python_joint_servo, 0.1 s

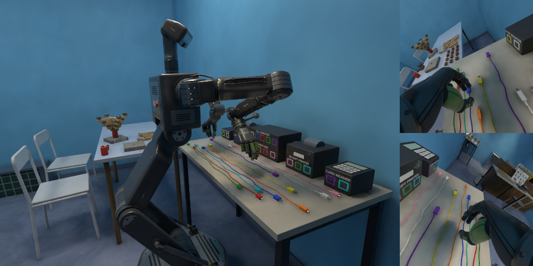R joints 94 28 -122 126 -97 104 22, 316 -216 96, 10 -9 -99, -19 -98 7, 23, tips 15 28 124, 24 66 125, 6 66 125, -10 40 66, -21 39 59. L joints 93 29 -121 126 -96 106 23, 316 221 98, 9 10 -99, 21 -97 -8, 23, tips 15 -28 124, 24 -66 125, 6 -65 125, -10 -41 66, -21 -39 60. Torso joints 428. Base. Camera -249 -988 444, 36 90 -24, 92 -38 -5
right.servo_j([1.637, 0.487, -2.127, 2.195, -1.687, 1.823, 0.392])
right.gripper.move(0.023)
right.move_thumb(0.015, 0.028, 0.124)
right.move_index(0.024, 0.066, 0.125)
right.move_middle(0.006, 0.066, 0.125)
right.move_ring(-0.010, 0.040, 0.066)
right.move_little(-0.021, 0.039, 0.059)
left.servo_j([1.627, 0.512, -2.108, 2.191, -1.679, 1.846, 0.393])
left.gripper.move(0.023)
left.move_thumb(0.015, -0.028, 0.124)
left.move_index(0.024, -0.066, 0.125)
left.move_middle(0.006, -0.065, 0.125)
left.move_ring(-0.010, -0.041, 0.066)
left.move_little(-0.021, -0.039, 0.060)
torso.move(0.428)
base.move(0.000, 0.000, 0.000)

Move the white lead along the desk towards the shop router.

right.servo_j([1.637, 0.487, -2.127, 2.194, -1.687, 1.823, 0.390])
right.move_thumb(0.015, 0.028, 0.125)
right.move_ring(-0.010, 0.040, 0.065)
left.servo_j([1.660, 0.489, -2.138, 2.148, -1.625, 1.800, 0.422])
left.gripper.move(0.025)
left.move_thumb(0.015, -0.027, 0.124)
left.move_middle(0.006, -0.067, 0.125)
